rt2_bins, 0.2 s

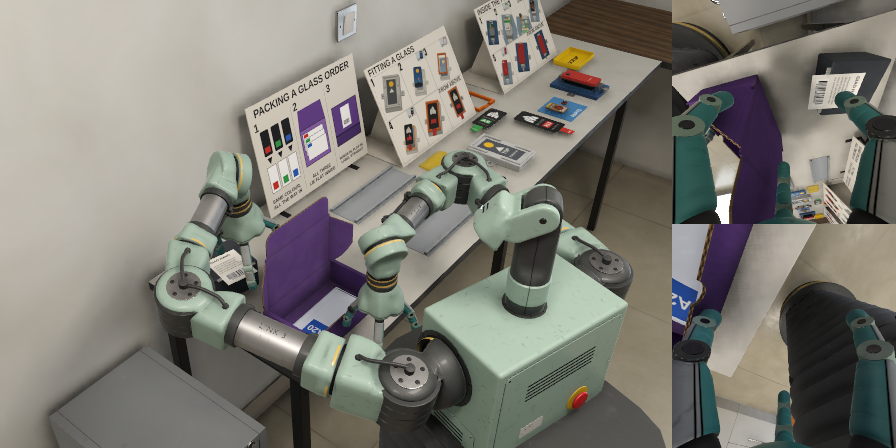R 325 46 57, 0 0 -100, -94 -34 1, 142, tips 0 -82 146, 71 41 147, -70 41 147. L 564 206 180, 11 -16 -98, 83 56 0, 124, tips 0 70 146, 60 -35 147, -61 -35 147. Base. Camera -509 704 1134, 67 -44 -60, -55 -83 0

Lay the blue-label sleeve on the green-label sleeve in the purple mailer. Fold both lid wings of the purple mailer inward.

0 129 128 128 128 128 128 0 128 128 128 128 128 128 128 128 128 120 123 127 125 127 117 33 128 128 128 128 128 128 128 128 128 128 128 128
